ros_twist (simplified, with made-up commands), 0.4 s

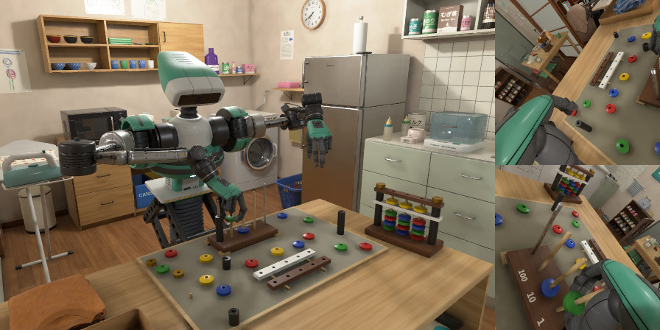R 436 -59 104, 0 1 -100, 83 55 1, 31, tips 15 23 124, 24 68 125, 6 70 125, -10 42 56, -22 42 51. L 473 267 243, 0 0 -100, -87 49 0, 96, tips 15 12 123, 24 -105 124, 6 -106 125, -10 -40 67, -21 -39 59. Base. Camera 1298 -607 557, -78 56 -27, 59 81 -2

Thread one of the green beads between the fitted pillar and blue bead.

right_twist: {linear: {x: 0.001, y: 0.000, z: -0.005}, angular: {x: 0.00, y: 0.00, z: 0.00}}
right_gripper: {position: 0.016}
right_thumb: {thumb_x: 0.000, thumb_y: 0.000, thumb_z: 0.000}
right_index: {index_x: 0.000, index_y: 0.000, index_z: 0.000}
right_middle: {middle_x: 0.000, middle_y: 0.000, middle_z: 0.000}
right_ring: {ring_x: 0.000, ring_y: 0.000, ring_z: 0.000}
right_little: {little_x: 0.000, little_y: 0.000, little_z: 0.000}
left_twist: {linear: {x: 0.000, y: 0.000, z: 0.000}, angular: {x: 0.00, y: 0.00, z: 0.00}}
left_gripper: {position: 0.096}
left_thumb: {thumb_x: 0.000, thumb_y: 0.000, thumb_z: 0.000}
left_index: {index_x: 0.000, index_y: 0.000, index_z: 0.000}
left_middle: {middle_x: 0.000, middle_y: 0.000, middle_z: 0.000}
left_ring: {ring_x: 0.000, ring_y: 0.000, ring_z: 0.000}
left_little: {little_x: 0.000, little_y: 0.000, little_z: 0.000}
cmd_vel: {linear: {x: 0.000, y: 0.000}, angular: {z: 0.000}}
